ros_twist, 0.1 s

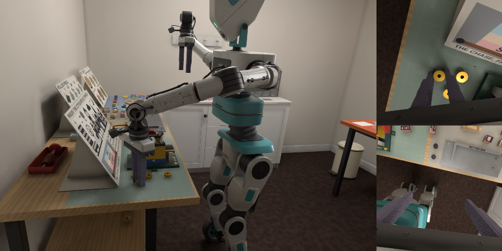R 262 -216 1196, 0 0 -100, 0 -100 0, 128. L 569 324 855, 0 0 -100, 40 -92 0, 27. Base. Camera 655 1122 1327, -29 -91 -31, -96 29 5

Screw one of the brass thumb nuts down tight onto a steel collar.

right_twist: {linear: {x: 0.000, y: 0.000, z: 0.000}, angular: {x: 0.00, y: 0.00, z: 0.00}}
right_gripper: {position: 0.128}
left_twist: {linear: {x: 0.000, y: -0.009, z: 0.158}, angular: {x: 0.00, y: 0.00, z: 0.59}}
left_gripper: {position: 0.000}
cmd_vel: {linear: {x: 0.000, y: 0.000}, angular: {z: 0.00}}
